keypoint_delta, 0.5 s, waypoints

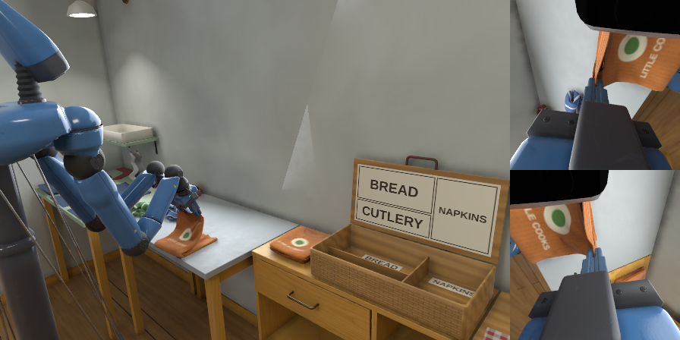R -297 590 1490, 27 91 32, 59 -42 68, 4. L -390 591 1578, 30 91 29, -66 42 -63, 3. Base. Camera 1547, -2 27 96, 100 7 0

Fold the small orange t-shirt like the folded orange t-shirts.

R547537551456513447465525456 L548536547450515452457525463 B500500500
